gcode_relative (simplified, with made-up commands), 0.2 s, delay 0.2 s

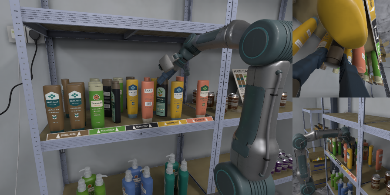R 512 89 1226, 50 45 -74, -68 73 -1, 39. Base. Camera -295 415 1333, 93 -29 -22, -29 -96 1

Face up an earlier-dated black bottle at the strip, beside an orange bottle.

G91 G1 X-20.7 Y6.8 Z4.3 A-0.1 B0.1 C4.1 S29.8
